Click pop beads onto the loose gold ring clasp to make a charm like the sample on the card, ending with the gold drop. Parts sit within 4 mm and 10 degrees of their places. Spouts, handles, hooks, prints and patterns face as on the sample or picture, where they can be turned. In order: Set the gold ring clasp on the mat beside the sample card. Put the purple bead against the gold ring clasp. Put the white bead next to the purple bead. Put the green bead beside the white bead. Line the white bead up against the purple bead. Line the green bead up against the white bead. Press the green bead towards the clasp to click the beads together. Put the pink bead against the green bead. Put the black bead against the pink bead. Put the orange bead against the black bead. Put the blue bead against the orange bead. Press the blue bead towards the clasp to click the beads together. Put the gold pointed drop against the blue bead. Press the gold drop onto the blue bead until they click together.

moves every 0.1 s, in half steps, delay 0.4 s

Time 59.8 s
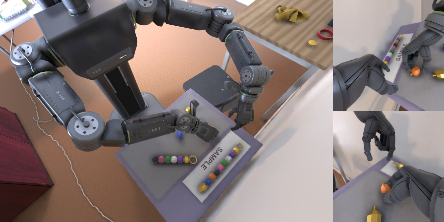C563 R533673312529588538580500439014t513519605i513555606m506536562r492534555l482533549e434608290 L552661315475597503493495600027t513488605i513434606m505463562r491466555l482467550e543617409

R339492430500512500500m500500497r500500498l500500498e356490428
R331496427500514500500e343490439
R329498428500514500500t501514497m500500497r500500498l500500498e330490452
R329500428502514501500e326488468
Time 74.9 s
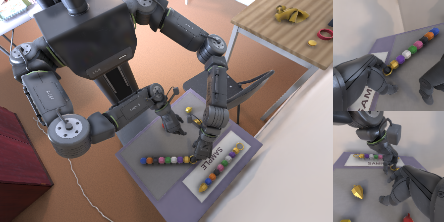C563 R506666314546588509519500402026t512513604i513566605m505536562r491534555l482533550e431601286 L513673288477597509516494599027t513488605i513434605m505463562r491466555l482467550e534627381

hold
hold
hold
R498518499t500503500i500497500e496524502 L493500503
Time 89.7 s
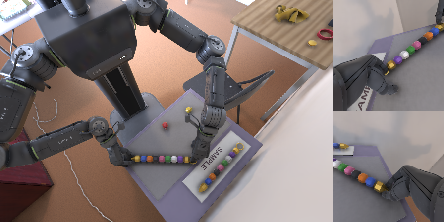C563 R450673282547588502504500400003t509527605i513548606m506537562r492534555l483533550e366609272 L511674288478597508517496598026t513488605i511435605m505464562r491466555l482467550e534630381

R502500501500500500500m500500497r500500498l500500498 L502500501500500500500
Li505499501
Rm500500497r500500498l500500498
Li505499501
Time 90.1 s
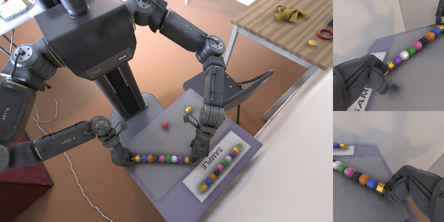C563 R451673282546589502502501400003t505528603i513549605m506537558r492534552l482533547e369609272 L511674289478597507514496599027t513488605i511434605m505464562r491466555l482467550e534630382

hold
Rt506527488i505473486m500500499r500500499
R502498504499498497500t502512496i502488495 L487504502502508501500
R497498505499496495500t500499500i500501500m500500501r500500501 L483508501502514504500
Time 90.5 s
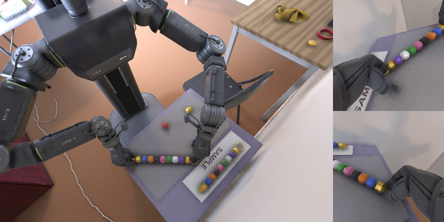C563 R451674282545589501501501400002t508528603i513548605m506537555r492533550l482533545e369609272 L512674289478597507512496599027t513488605i512434605m505463562r491466555l482467550e534630383

R490498506m500500501r500500501 L487506502502514504500
R484500504498498496500t501499500i500501500 L496500502
R483500501t501499500i500501500 L507496500
R487500502t501496500i500504500l500500501 L513492498
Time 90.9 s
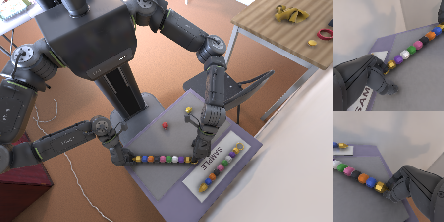C563 R451673282545589501502501400003t508528604i513549605m506537554r492533549l483533544e368609272 L512674289478597507513496599027t513488605i513434605m505463562r491466555l482467550e534630383

R487500502t503491500i500511499m500499503r500500503l500500502 L516490496
R487498502t503487501i499514500m500498504l500499503 L517492499i498500500
R489486503t503490501m499500506 L516496500i497501500
R493468500i500506500r499500502l500501503 L513498501i497501499
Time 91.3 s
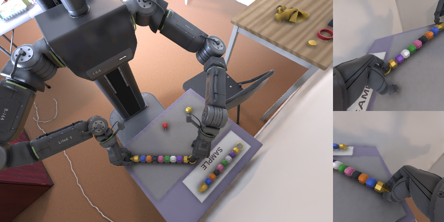C563 R449673282547588501503500400006t508526604i513551605m506537555r492533550l483533544e365610273 L512674288477597509518495598027t513488605i516433606m505463562r491466555l482467550e534630381

R494442494m500501503l500501502e482464499 L501498503
R496424484t501499500r500500502l500501502e477452500 L485496502
R493412465m500500501e464446506 L480484502i499500500
R491410448l500500501e453446512 L485468502
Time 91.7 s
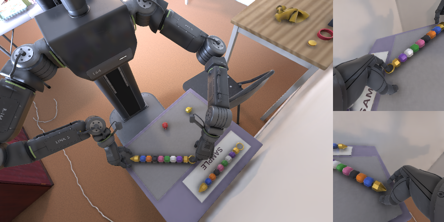C563 R447672282547588501503500400025t511514605i512565605m505536560r492533553l482532547e363609273 L515673288477597509519495598027t513488605i514433606m505463562r491466555l482467550e534629381

R489424444r500501501e454454515 L497442512
R490442450 L507422527
R493466465 L518410552
L522410576
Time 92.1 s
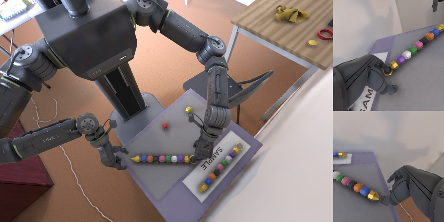C563 R446660278547588501503500400027t512512605i513566605m505536562r492533555l482533550e359603273 L513672288477597509519495598027t513488605i513434605m505463562r491466555l482467550e534629381

L525426583
L523444574
L516468551
L507484527
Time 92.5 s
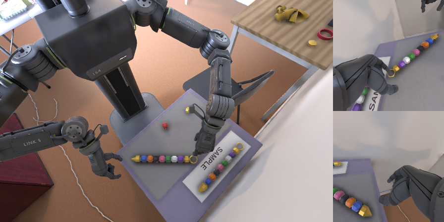C563 R445651270547588501503500400027t512512605i513566605m505537562r492534555l482533550e352596276 L514660293477597509519495598027t513488605i512434605m505463562r491466555l482467550e537624384

hold
hold
L499498502
hold
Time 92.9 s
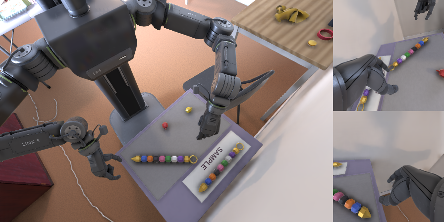C563 R445651270547588501503500400027t512512605i513566605m505537562r492534556l482533550e351596276 L518651304477597509519495598027t513488605i512434605m505463562r491466555l482467550e542620395

hold
hold
hold
hold
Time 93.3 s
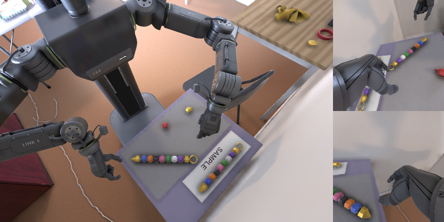C563 R445651270547588501503500400027t512512605i513566605m505537562r492534556l482533550e351596276 L518651305477597509519495598027t513488605i512434605m505463562r491466555l482467550e542619396

hold
hold
hold
hold
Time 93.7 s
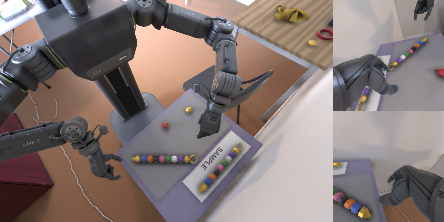C563 R445651270547588501503500400027t512512605i513566605m505537562r492534556l482533550e351596276 L518651305477597509519495598027t513488605i512434605m505463562r491466555l482467550e542619396

done
